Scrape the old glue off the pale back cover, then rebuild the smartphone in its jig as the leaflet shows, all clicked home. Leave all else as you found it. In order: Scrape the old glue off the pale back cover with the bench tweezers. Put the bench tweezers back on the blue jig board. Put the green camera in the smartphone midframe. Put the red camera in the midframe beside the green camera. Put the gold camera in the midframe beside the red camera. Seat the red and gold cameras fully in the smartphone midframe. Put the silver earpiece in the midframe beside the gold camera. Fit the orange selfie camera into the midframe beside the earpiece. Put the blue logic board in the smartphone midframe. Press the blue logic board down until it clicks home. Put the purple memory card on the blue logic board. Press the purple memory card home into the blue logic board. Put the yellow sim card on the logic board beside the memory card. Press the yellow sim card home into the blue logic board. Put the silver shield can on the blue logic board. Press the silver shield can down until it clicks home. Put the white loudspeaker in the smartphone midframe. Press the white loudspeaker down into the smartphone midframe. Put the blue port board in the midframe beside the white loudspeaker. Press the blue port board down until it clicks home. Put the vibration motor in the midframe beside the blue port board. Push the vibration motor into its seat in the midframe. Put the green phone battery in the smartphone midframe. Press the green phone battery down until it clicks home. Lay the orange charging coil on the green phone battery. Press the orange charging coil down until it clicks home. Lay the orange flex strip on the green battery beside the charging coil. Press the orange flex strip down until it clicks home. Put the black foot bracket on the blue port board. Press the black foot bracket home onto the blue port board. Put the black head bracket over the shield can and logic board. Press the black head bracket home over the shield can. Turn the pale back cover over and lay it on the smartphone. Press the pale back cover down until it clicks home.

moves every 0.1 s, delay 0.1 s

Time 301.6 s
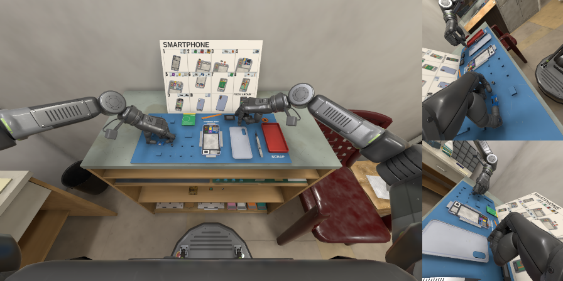C552 R528609354467594509409466524000t521545580i517548624m506544575r490540566l477539560e613576285 L450622338502600500400502492023t516482606i517431607m506456571r490459563l478461557e378552282 E500550

L501492503t500495500
L502490504500499500500m500500501r500500502l500500501
L501491504r500501501l500500501
L501494502r500501501
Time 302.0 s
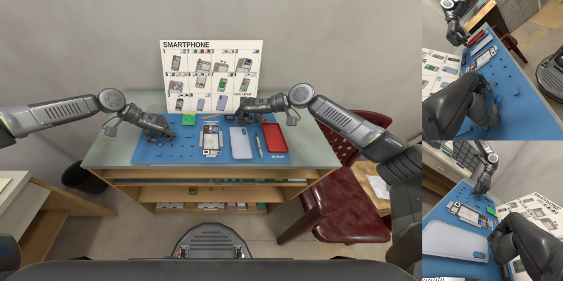C552 R528609354467594509409466524000t521545580i517548624m506544575r490540566l477539560e613576285 L450620339502600500400502492018t516477606i517431607m506457574r490459565l479461559e378552283 E500550

hold
hold
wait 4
L498502495500504500500
L496505492500507500500
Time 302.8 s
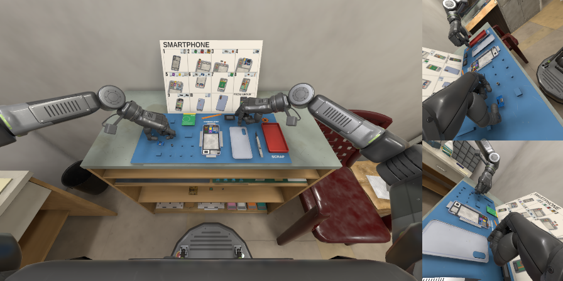C552 R528609354467594509409466524000t521545580i517548624m506544575r490540566l477539560e613576285 L450618340502600500400502492017t516476606i517431607m506457574r490460566l479461560e378551283 E500550

L495508492500507500500
L497508495
L499505498
hold
